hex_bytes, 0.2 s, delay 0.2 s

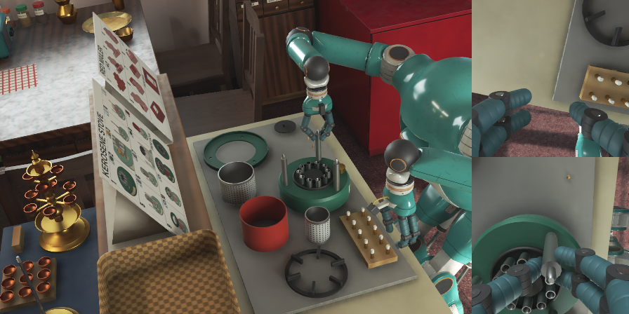R 140 1075 1515, -1 100 0, 96 1 26, 7, tips 0 -14 145, 12 12 146, -12 9 146. L 273 1031 1019, 1 100 0, -39 0 92, 35, tips 0 27 145, 12 -26 146, -12 -26 147. Base. Camera 1245, -6 60 80, 99 11 0

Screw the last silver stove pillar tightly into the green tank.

7FC7EB8038007FFD75FFF800800800800800800800800800800800800800800800B84800800800800800800800800800800800800
